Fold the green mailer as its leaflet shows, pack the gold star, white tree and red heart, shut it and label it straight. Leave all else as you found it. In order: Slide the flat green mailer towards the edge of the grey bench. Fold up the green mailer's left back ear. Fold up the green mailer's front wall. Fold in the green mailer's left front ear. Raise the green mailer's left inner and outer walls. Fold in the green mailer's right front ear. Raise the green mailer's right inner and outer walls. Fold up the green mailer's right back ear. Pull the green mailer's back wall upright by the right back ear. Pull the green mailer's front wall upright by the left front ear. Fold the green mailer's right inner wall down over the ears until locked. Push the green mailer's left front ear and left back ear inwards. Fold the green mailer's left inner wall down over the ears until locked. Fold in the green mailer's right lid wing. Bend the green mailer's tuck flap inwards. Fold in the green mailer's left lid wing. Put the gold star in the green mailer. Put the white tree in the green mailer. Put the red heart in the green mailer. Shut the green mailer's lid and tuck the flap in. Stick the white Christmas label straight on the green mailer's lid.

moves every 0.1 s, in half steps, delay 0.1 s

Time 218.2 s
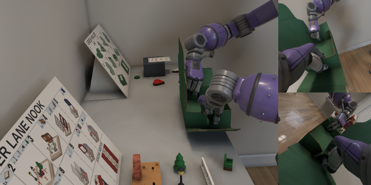C524 R551614497478597495498495400006t515530607i519555609m507545558r490542557e619561563 L559613443513598513519511402000t514460624i524449625m507446626r490457554e618573379

Rt501496499m499500515r500499505
R494514502t500501500m499501515r500499505
R492508502t500503500m499501515
R492500502t500504500m499503520r500500502
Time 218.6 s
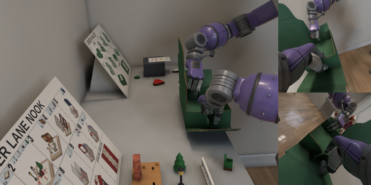C524 R551613497477597495498495400019t517521606i517566608m507543565r490540564e619561563 L559613443513598513519511403000t514460624i524449625m507446626r490457555e618573379

R494496502t500504500
R494482502t501504500m499504515
R494460502m499504510
R494440500m500501507
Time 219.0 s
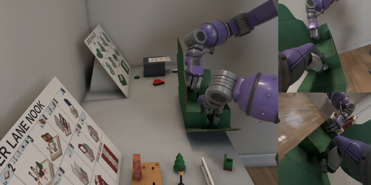C524 R551610497478597495498495400015t517526606i517566608m506545582r490540566e619560564 L558613443513598514520511403000t514460624i524449625m507446626r490457554e618573379

R498428498t500501500m501498492
R500434498m501497489
R498440498m500498489e490470508
R498454500
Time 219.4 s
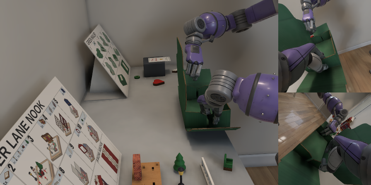C524 R550596497479598495498495400013t518528606i517566608m506545579r490540566e617555566 L558613443513598513520511403000t514460624i524449625m507446626r490457555e618573379

R498470500
R498486500
R496494498
hold
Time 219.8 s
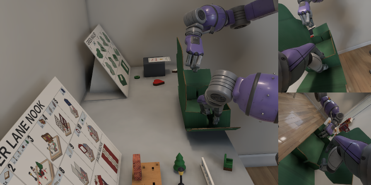C524 R550589497479598495498495400012t518528606i517566608m506544575r490540566e616551567 L558613443513598513520511403000t514460624i524449625m507446626r490457555e618573379

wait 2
Rt500499501i500501502
Rt500493509i499509511m500501511
Rt500480517i501523517m499510532
Rt499469516i505533513m499539547
